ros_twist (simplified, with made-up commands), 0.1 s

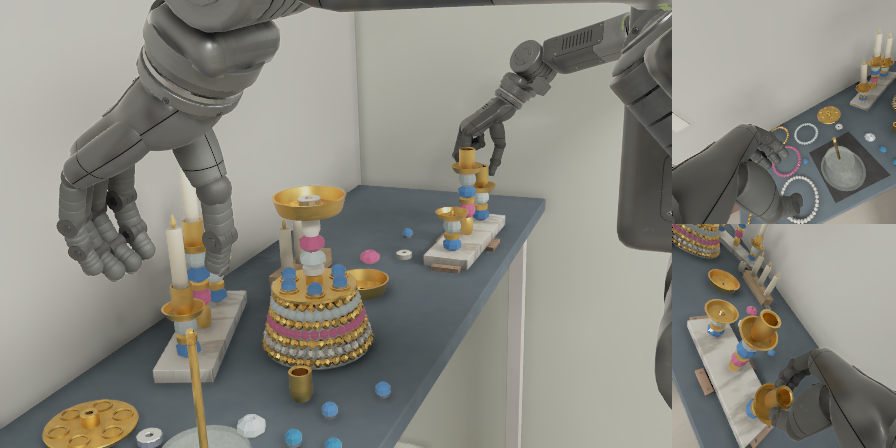R 381 -610 121, 0 0 -100, 88 47 0, 22, tips 15 28 124, 24 65 125, 7 65 125, -10 42 56, -22 41 51. L 327 433 337, 0 -20 -98, -100 0 -1, 47, tips 15 -16 124, 21 -78 126, 4 -78 125, -12 -78 122, -27 -80 109. Base. Camera 13 841 518, 40 -86 -32, -91 -41 -5

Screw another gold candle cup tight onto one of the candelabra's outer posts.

right_twist: {linear: {x: 0.001, y: 0.000, z: -0.013}, angular: {x: 0.00, y: 0.00, z: 0.00}}
right_gripper: {position: 0.007}
right_thumb: {thumb_x: 0.000, thumb_y: 0.000, thumb_z: 0.000}
right_index: {index_x: 0.000, index_y: 0.000, index_z: 0.000}
right_middle: {middle_x: 0.000, middle_y: 0.000, middle_z: 0.000}
right_ring: {ring_x: 0.000, ring_y: 0.000, ring_z: 0.000}
right_little: {little_x: 0.000, little_y: 0.000, little_z: 0.000}
left_twist: {linear: {x: 0.000, y: 0.000, z: 0.000}, angular: {x: 0.00, y: 0.00, z: 0.00}}
left_gripper: {position: 0.048}
left_thumb: {thumb_x: 0.000, thumb_y: 0.000, thumb_z: 0.000}
left_index: {index_x: 0.000, index_y: 0.000, index_z: 0.000}
left_middle: {middle_x: 0.000, middle_y: 0.000, middle_z: 0.000}
left_ring: {ring_x: 0.000, ring_y: 0.000, ring_z: 0.000}
left_little: {little_x: 0.000, little_y: 0.000, little_z: 0.000}
cmd_vel: {linear: {x: 0.000, y: 0.000}, angular: {z: 0.00}}
